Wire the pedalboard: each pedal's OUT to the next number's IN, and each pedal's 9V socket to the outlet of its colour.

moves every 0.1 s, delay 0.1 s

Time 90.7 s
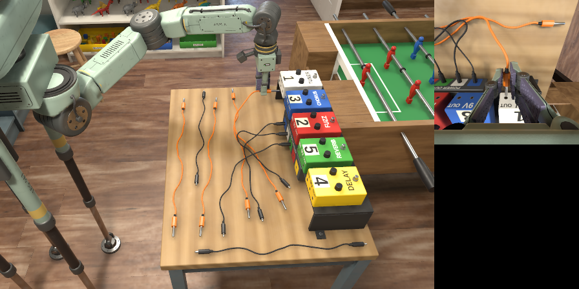C547 R538684485505600501494500600013e448642504

hold
hold
R504500500
R508501501
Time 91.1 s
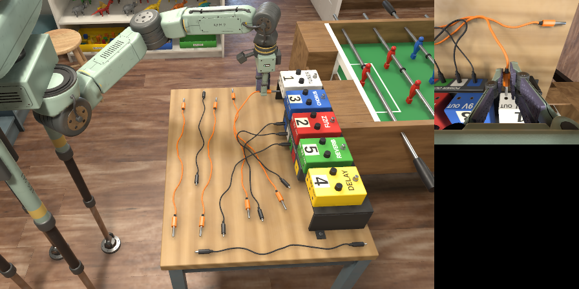C547 R539684485505600501494500600013e448642504

R510501500500501500500
R511500500
R513500501e511497491
R515500501e511498490
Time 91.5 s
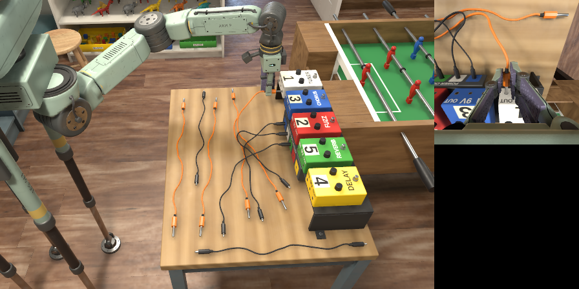C547 R543684486505600500495500600013e453642500

R515500501500500499500e510500491
R515500500500500498500e508500492
R516500501500500495500
R515500501
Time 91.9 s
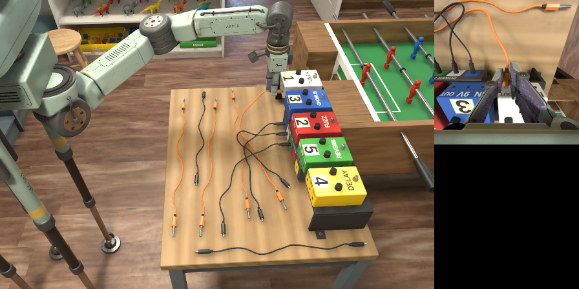C547 R547684486505600500495500600013e457642497

R511500501501500495500
hold
hold
R504499501500500499500
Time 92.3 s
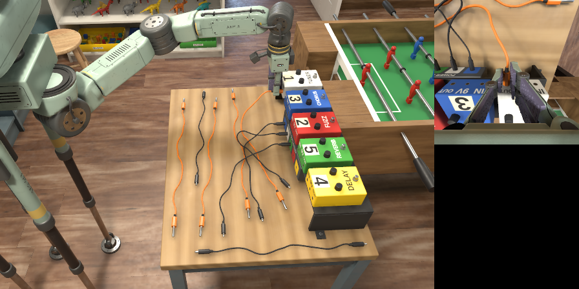C547 R548684486506600500495500600013e457642497

R500499500500500500500
R499499500500500500500
hold
hold
R499500500500501500510
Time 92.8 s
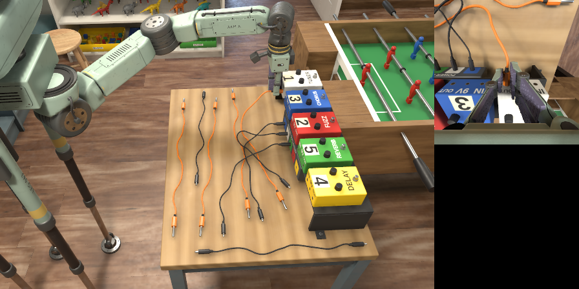C547 R548684486505600500494500600013e457642497

R499500500500501500506
R500500500500500500500
R500500500
R495491502
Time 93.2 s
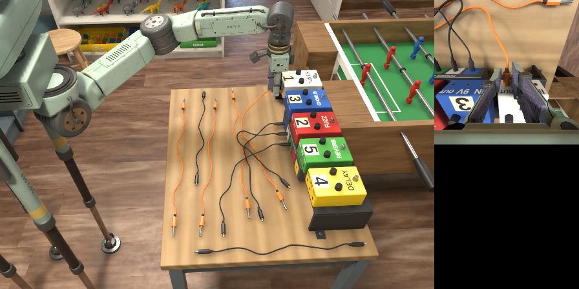C547 R548684486505600500495500600019e457642497

R487474504
R479469509500495500517e481484510
R471479517500486500500e474486517
R469491522500478500500e469492520
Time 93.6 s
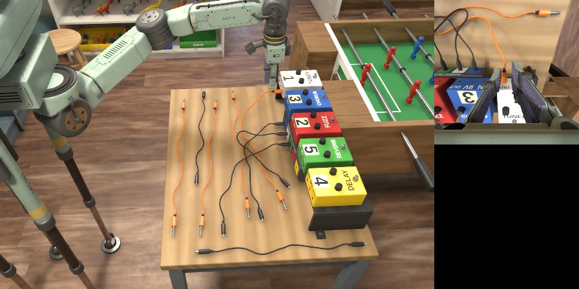C547 R541674489506600501489500599023e449636502

R472498521499472500500e473495517
R474500519499469501500
R474500519500468501500
R474502520500468501500
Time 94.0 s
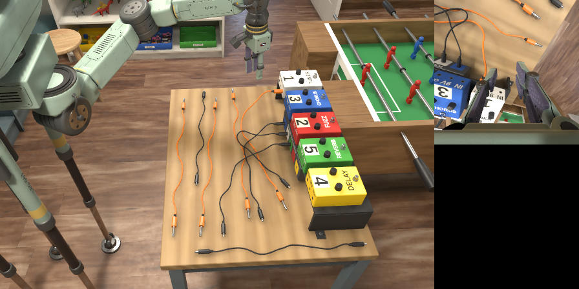C547 R527673499505600503444500583036e437635508

R475506519500468500500e475497511
R478513517499468500500e477499510
R481520514499468501500e481503509
R488526509500468501500e488507507
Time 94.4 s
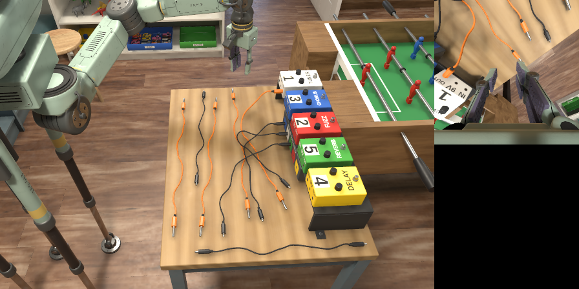C547 R518677505503600504415501553036e427635513

R494530505500468500500e494509505
R498532502500468500500e498509503
R499532501500469500500
R500532500500476500500
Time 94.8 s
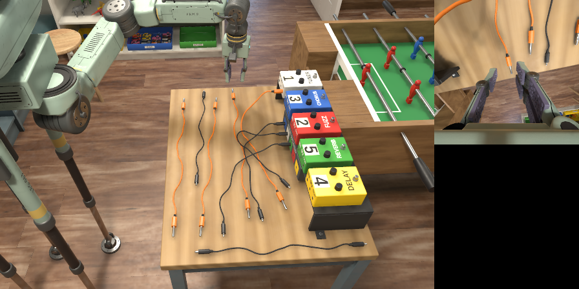C547 R516692507500600505400500502036e426639515

R500530500500488500500
R500521500
R499509499
hold
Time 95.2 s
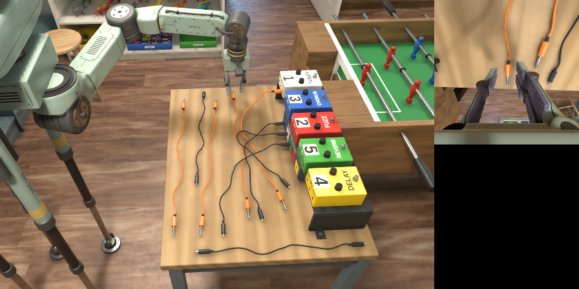C547 R515701507500600505400500491036e426643516

hold
hold
R499506499500503500487
R498511497500506500500
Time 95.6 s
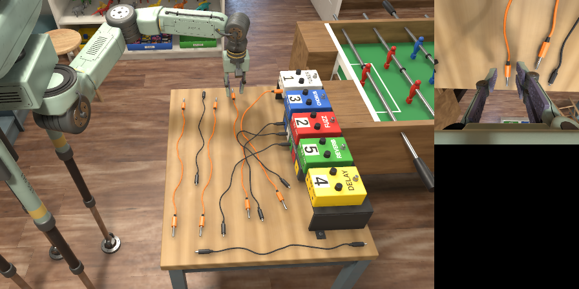C547 R515703507500600505400500495032e426644516

R498514498
R499513499e499503501
R500511500
R501508500
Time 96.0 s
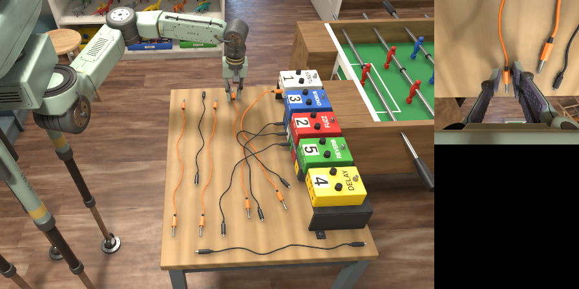C547 R515707506500600505400500497023e425646517

hold
R500501500
R500500500500500500477
hold
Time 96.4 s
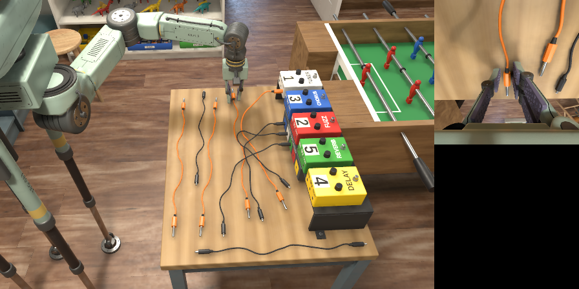C547 R515708506500600505400500497022e425647517

hold
hold
hold
hold
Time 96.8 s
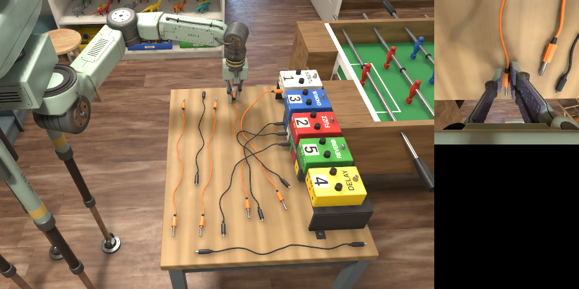C547 R515708506500600505400500497013e425647517

hold
hold
R499482500500503500500
R500464500500508500500
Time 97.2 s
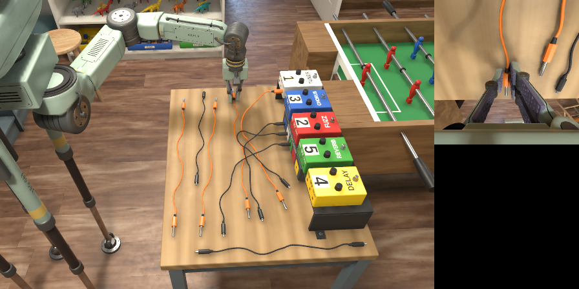C547 R515703506500600505400500500013e425646517

R500457500500518500500e499480496
R500461499500527500500e499482496
R501461500500531500500e500484496
R502462499500531500500
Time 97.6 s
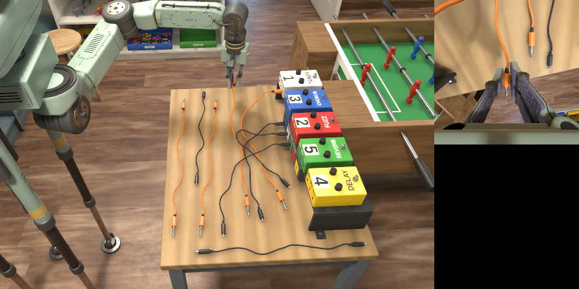C547 R515685506503600505408501539013e425638515

R505465492500532500500
R509469485500532501500
R515477477501533501500e518492490
R519488472500532500500e521496490
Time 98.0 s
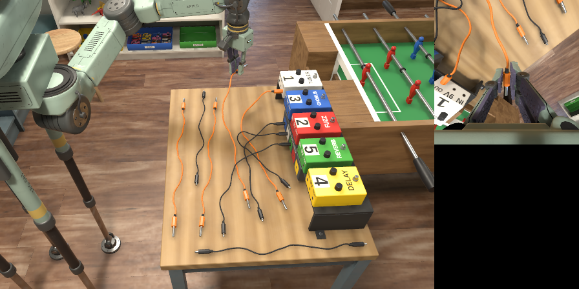C547 R519674500504600504433500574013e430634512

R521495469500531500500e523502490
R522499467500532499500e524503489
R522501467500532499500e524504488
R522502467500531500500e526504486
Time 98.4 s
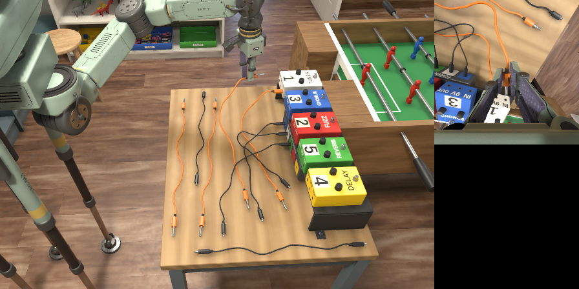C547 R528673486505600501474500597013e440635507

R523509467500521500500e527506485
R524518468500510499500e525509486
R518524480500503499500e516511492
R509524493500501500500
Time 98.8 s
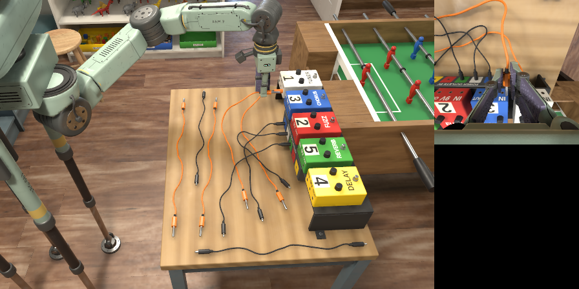C547 R538680474505600501495500600013e451638501

R503515500
hold
hold
hold
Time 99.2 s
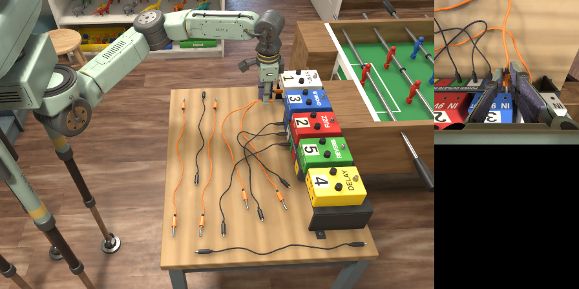C547 R538684474505600500495500600013e451641501

hold
R504500500
R507500499
R509501499
R510501501
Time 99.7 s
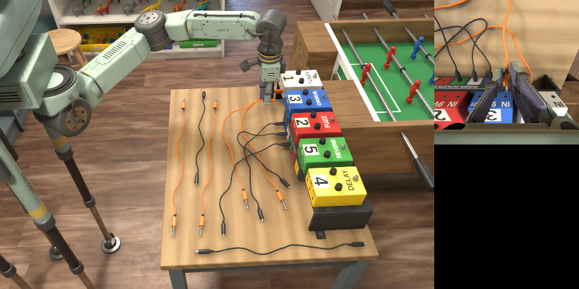C547 R540684474505600500495500600013e453641500

R512500501
R515500501
R515500501500499498500
R515500501
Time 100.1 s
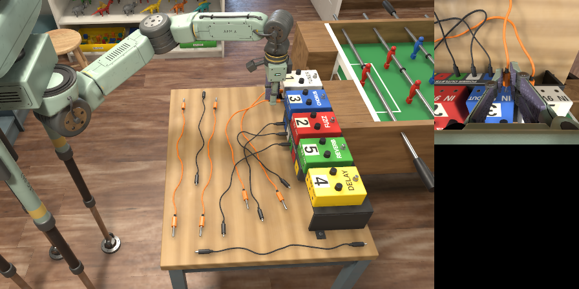C547 R545684474504600500495500600013e458642496

R516500502501500496500
R516500502501500494500
R512500502
hold
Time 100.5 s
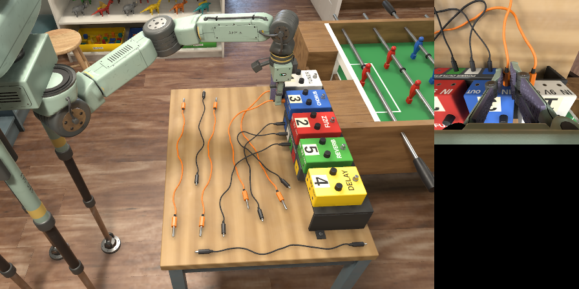C547 R548684474506600500494500600013e459642495

hold
hold
R504499501500500498500e500496500
R500499500500500500500e499495500
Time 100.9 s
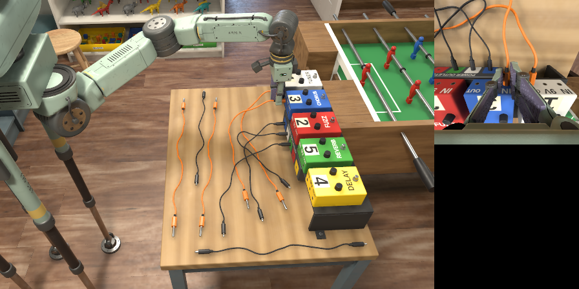C547 R548684474506600500494500600013e459641495

R499499500
hold
hold
R499499500500501500510
R499499500500501500506
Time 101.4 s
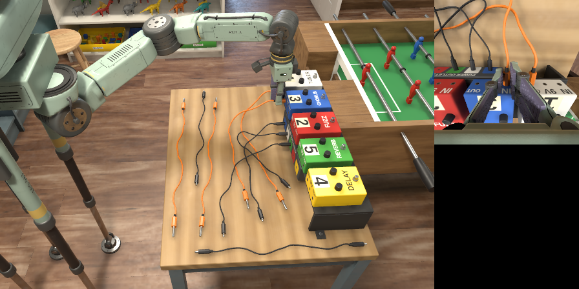C547 R548684474506600500494500600013e459641495

hold
hold
R499498500
R493485501
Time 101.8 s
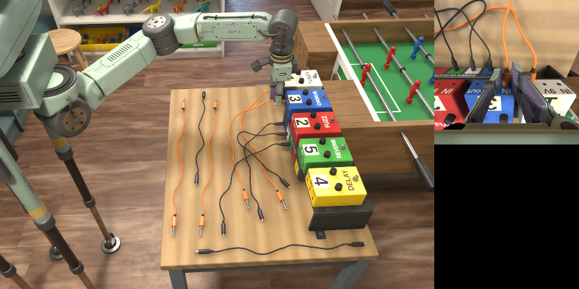C547 R548684474506600500495500600019e458641495

R484471504500498500517
R471473510500492500500e478484515
R461484515500485501500e467488523
R458494518499478501500e463493525
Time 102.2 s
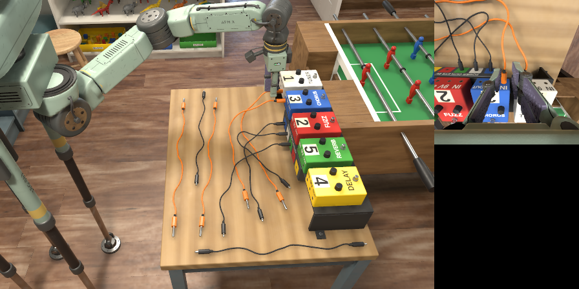C547 R536674478506600501484500599030e449635501

R458498518499473501500e462495523
R459500518500471501500e462496520
R458500519500469501500e461495518
R459501519499469501500e460494516
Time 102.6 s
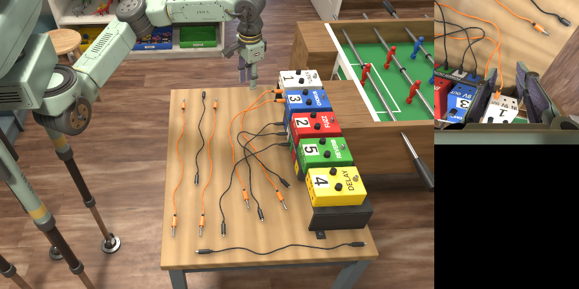C547 R521673484505600503450500587036e432633510

R459502518499469501500
R462508516500470501500
R466517515500470501500
R476529511500471501500e475504507
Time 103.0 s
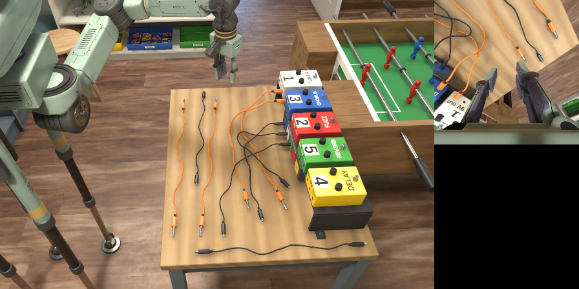C547 R504675492503600505417500556036e416632516

R485538507500471501500e484506505
R494542503500472500500
R498541501499475500500
R500536500499485500500
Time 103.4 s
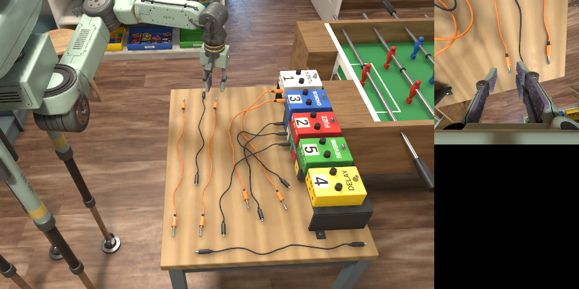C547 R498691494501600505401500517036e411637518

R500527500500495500500
R500514500
Re499499500
R500499500500500500500
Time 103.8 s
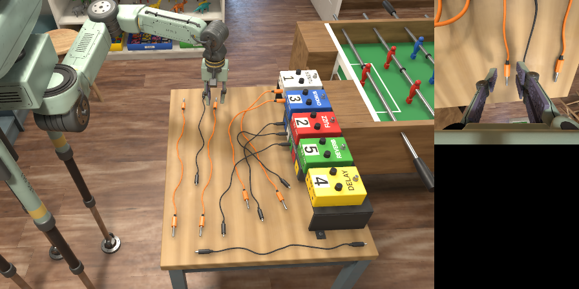C547 R498701494500600505400500508036e412640519

hold
R500501500500500500487
R499506498500502500500
R498511496500504500500
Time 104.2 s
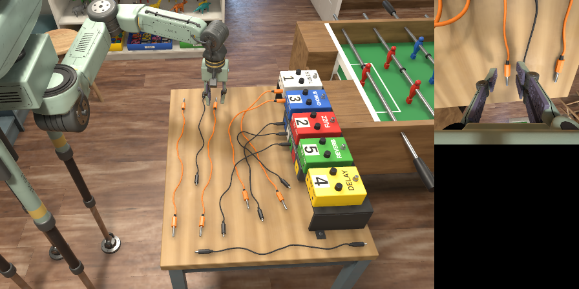C547 R498701494501600505400500508034e412640519

R498513497
R499513499500501500500
R500511500
R500508500
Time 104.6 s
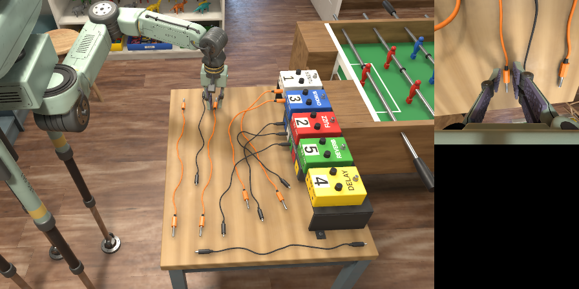C547 R498707493501600505401500511023e412643519

R500505500
hold
hold
R500500500500500500477
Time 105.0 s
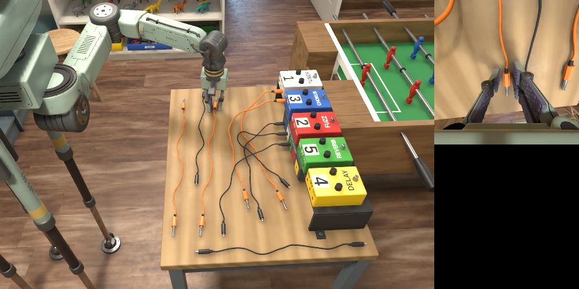C547 R498708493501600505401500511023e412644520

hold
hold
hold
hold
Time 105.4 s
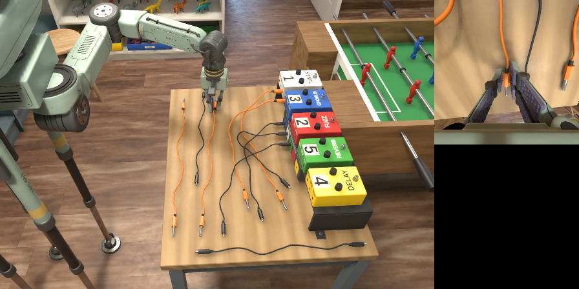C547 R498708493501600505401500511013e412644520

hold
hold
hold
R500482500500502500500e499489498
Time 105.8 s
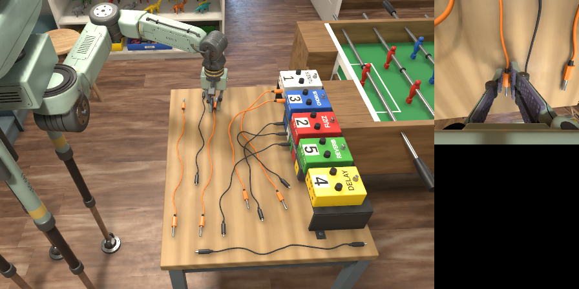C547 R498708493501600505401500511013e412644520

R500464500500506500500e498481496
R500454500500515500500e497481496
R501451500500525500500e498483496
R503450498500530500500e502484495
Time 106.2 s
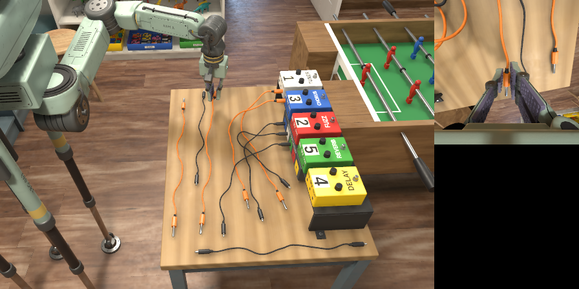C547 R498688493502600505407501538013e411636518

R507453493500530500500e509487494
R518463484500530500500e523490492
R528475476500530501500e535494490
R535488469500531501500e542500488
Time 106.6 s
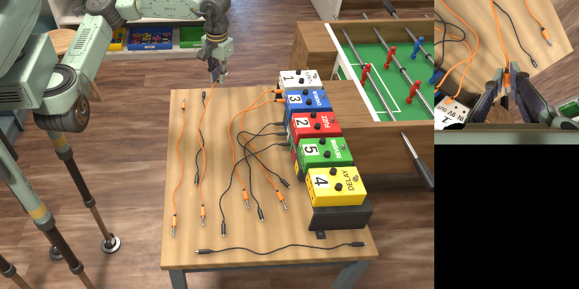C547 R507673485503600503434500575013e419632515

R538497467500530500500e543503486
R538500467500530499500e542504484
R537500467500530499500e540505482
R538501467500530499500e540506479
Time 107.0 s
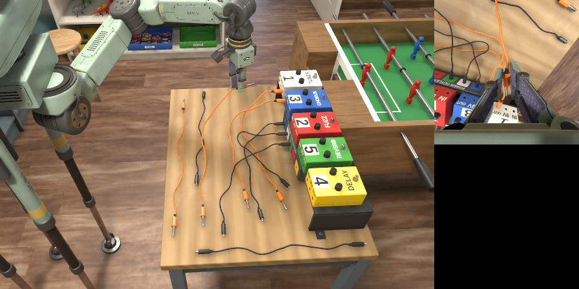C547 R523673471504600501474500596013e438633507

R538504468500527499500e539506477
R535511471500517499500e534507478
R531519476500507499500
R520524486
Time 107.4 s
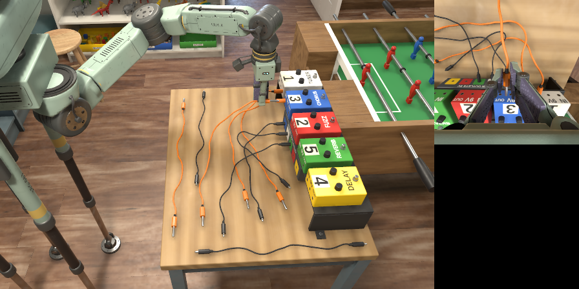C547 R538679459504600500495500600013e454636498

R510524496
R503515501
hold
hold
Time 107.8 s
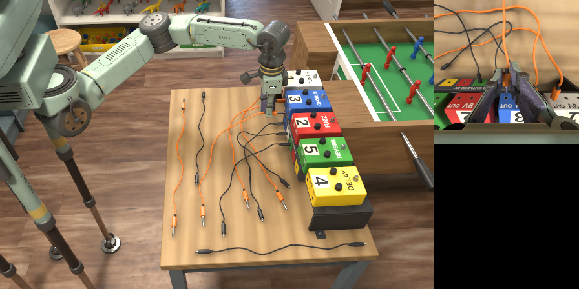C547 R539684459505600500495500600013e456640497

hold
R504501500
R507501500
R509501500
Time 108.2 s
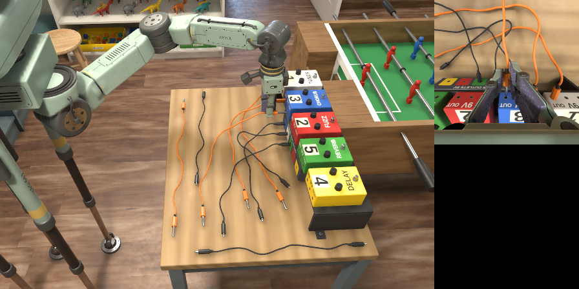C547 R541684459505600500495500600013e457640496

R510500500
R513500500
R515500501e509497490
R515500501501500499500
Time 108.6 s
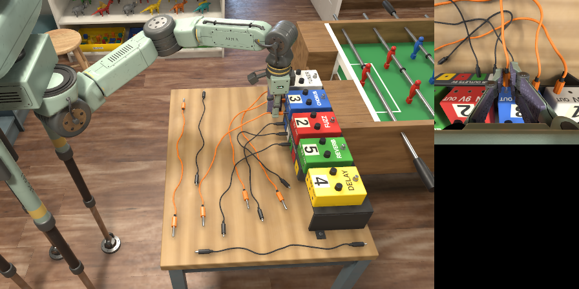C547 R545684459504600500495500600013e461640493

R515500501501500497500
R515500501500500495500
R514500501500501495500
R511500501
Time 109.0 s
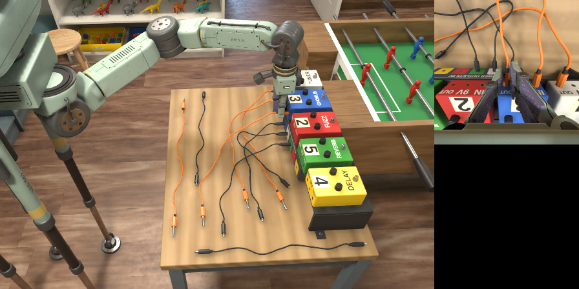C547 R549684459505600500495500600013e463640490

R509500501500500496500
hold
hold
R504500501500500498500
R500499500500500500500
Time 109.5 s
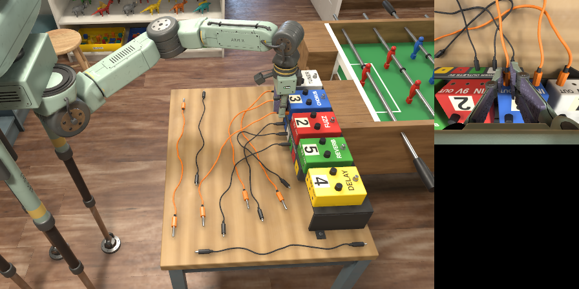C547 R549684459506600500495500600013e463640490

R499499500
hold
hold
R499499500500500501510
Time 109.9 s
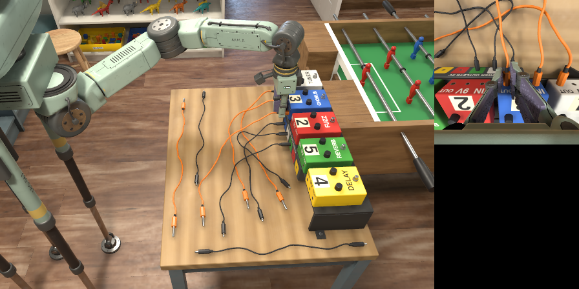C547 R549684459506600500495500600013e463640491

R499499500500500501506
hold
hold
hold
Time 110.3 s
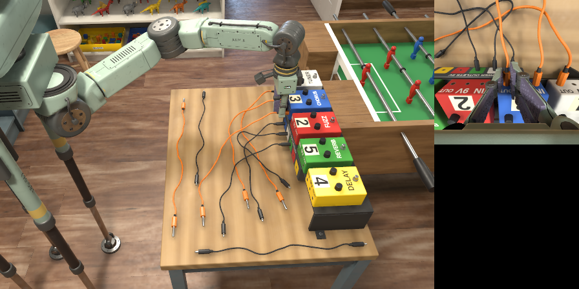C547 R549684459505600500495500600013e463640490

hold
hold
hold
R497491497
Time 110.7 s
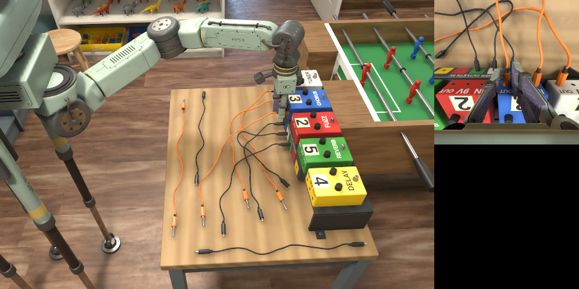C547 R549683459505600500495500600019e463640490

R492475491
R491470478500505500517e499483493
R493478459500514500500e505487487
R495491446500523500500e513494482
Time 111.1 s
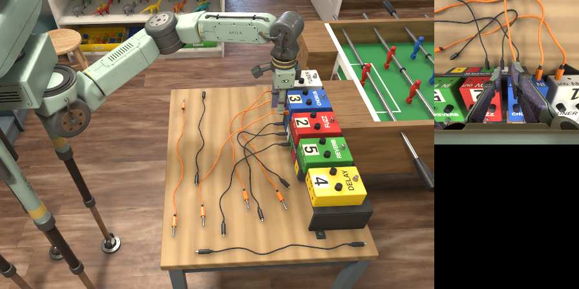C547 R545673446505600500508500600027e463635487

R497498443500529500500e516500479
R497499442500532500500e518503476
R497500443500532500500e518503474
R498501443499532500500e518502472
